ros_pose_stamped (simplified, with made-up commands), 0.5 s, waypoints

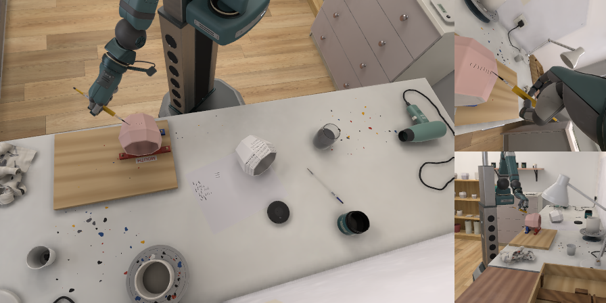R 28 -560 186, -27 -28 -92, 29 -94 20, 3, tips 18 31 106, 19 55 108, 6 42 69. Base. Camera 515 -713 891, -15 37 -91, 78 61 12
pose: {position: {x: 0.0284, y: -0.5600, z: 0.1860}, orientation: {x: 0.972, y: 0.128, z: -0.156, w: 0.124}}
gripper: {position: 0.0031}
thumb: {thumb_x: 0.0180, thumb_y: 0.0305, thumb_z: 0.1062}
index: {index_x: 0.0189, index_y: 0.0550, index_z: 0.1076}
middle: {middle_x: 0.0058, middle_y: 0.0422, middle_z: 0.0690}
base: {forward: 0.0000, left: 0.0000, turn_left: 0.000}

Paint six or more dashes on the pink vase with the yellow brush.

pose: {position: {x: 0.0313, y: -0.5582, z: 0.2201}, orientation: {x: 0.972, y: 0.128, z: -0.156, w: 0.124}}
gripper: {position: 0.0014}
thumb: {thumb_x: 0.0179, thumb_y: 0.0320, thumb_z: 0.1057}
index: {index_x: 0.0192, index_y: 0.0529, index_z: 0.1065}
middle: {middle_x: 0.0057, middle_y: 0.0423, middle_z: 0.0693}
base: {forward: -0.0003, left: 0.0000, turn_left: 0.000}
